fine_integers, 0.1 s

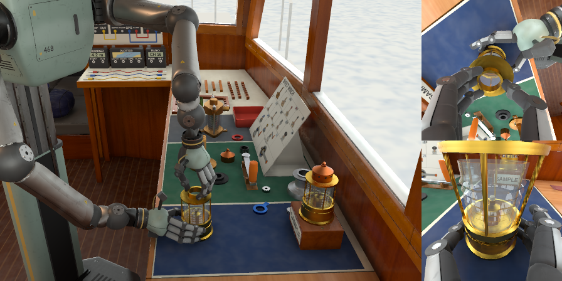R 575 -5 33, 75 61 -26, 65 -76 10, 88, tips 0 -54 145, 23 74 147, 0 52 146, -23 49 146. L 577 4 153, 3 1 -100, -100 3 -3, 41, tips 0 26 144, 23 -24 146, 0 -32 147, -23 -20 144. Base. Camera 1066 -861 810, -40 80 -45, 89 45 0
57471,-468,3260,-20776,-8597,-16542,8783,0,-5374,14539,2303,7409,14669,0,5179,14639,-2303,4946,14597,57722,388,15322,-21663,22331,-250,4084,0,2648,14428,2303,-2436,14603,0,-3206,14703,-2303,-2023,14383,0,0,0

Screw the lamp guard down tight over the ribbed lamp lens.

57372,-473,3226,-20781,-8573,-16500,7289,0,-3311,14448,2303,7340,14691,0,3889,14667,-2303,3217,14513,57677,420,15232,-18260,25230,-297,2602,0,111,13495,2303,-787,14097,0,-541,13902,-2303,-1858,14331,-3,-8,-3
